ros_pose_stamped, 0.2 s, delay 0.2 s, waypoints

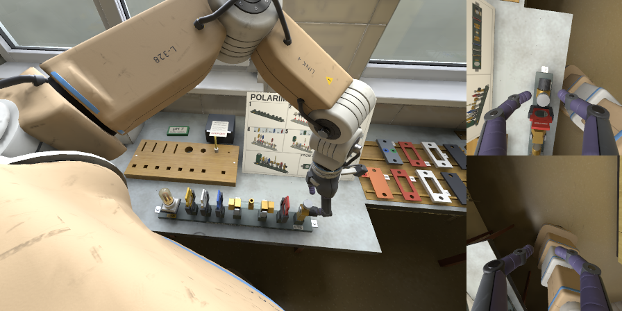R 277 -330 212, -1 0 -100, -95 -32 1, 35, tips 0 -26 146, 0 25 147. L 409 48 157, 10 -13 -99, -71 -70 2, 43, tips 0 31 146, 0 -29 146. Base. Head 41 50. Camera 75 48 651, 48 42 -77, 66 -75 0
right_pose: {position: {x: 0.2766, y: -0.3302, z: 0.2120}, orientation: {x: 0.813, y: -0.583, z: -0.004, w: 0.003}}
right_gripper: {position: 0.0346}
right_thumb: {thumb_x: 0.0000, thumb_y: -0.0258, thumb_z: 0.1460}
right_index: {index_x: 0.0000, index_y: 0.0254, index_z: 0.1467}
left_pose: {position: {x: 0.4089, y: 0.0484, z: 0.1573}, orientation: {x: 0.920, y: -0.382, z: 0.072, w: 0.041}}
left_gripper: {position: 0.0432}
left_thumb: {thumb_x: 0.0000, thumb_y: 0.0306, thumb_z: 0.1455}
left_index: {index_x: 0.0000, index_y: -0.0291, index_z: 0.1461}
base: {forward: 0.0000, left: 0.0000, turn_left: 0.000}
head: {pan: 0.720, tilt: 0.879}

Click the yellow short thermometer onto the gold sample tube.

right_pose: {position: {x: 0.2767, y: -0.3299, z: 0.2120}, orientation: {x: 0.813, y: -0.583, z: -0.006, w: 0.003}}
right_gripper: {position: 0.0356}
right_thumb: {thumb_x: 0.0000, thumb_y: -0.0259, thumb_z: 0.1460}
right_index: {index_x: 0.0000, index_y: 0.0257, index_z: 0.1468}
left_pose: {position: {x: 0.4114, y: 0.0430, z: 0.1100}, orientation: {x: 0.890, y: -0.441, z: 0.104, w: 0.053}}
left_thumb: {thumb_x: 0.0000, thumb_y: 0.0305, thumb_z: 0.1455}
left_index: {index_x: 0.0000, index_y: -0.0293, index_z: 0.1460}
base: {forward: 0.0000, left: -0.0002, turn_left: 0.000}
head: {pan: 0.710, tilt: 0.881}
